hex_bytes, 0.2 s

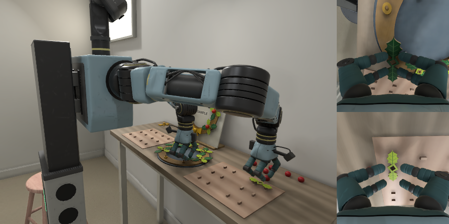R 319 371 639, 0 100 0, -82 0 -57, 25, tips 19 -21 109, 19 21 109, -19 21 109, -19 -21 109. L 70 375 790, -1 100 0, 59 0 81, 16, tips 19 17 108, 19 -16 108, -19 -16 108, -19 16 108. Base. Camera 397, 0 22 98, 100 -1 0

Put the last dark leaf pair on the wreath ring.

7FD804813800800800C668008008008008008008008008008008008007FE800809800800800FC7800800800800800800800800800800800800800800800
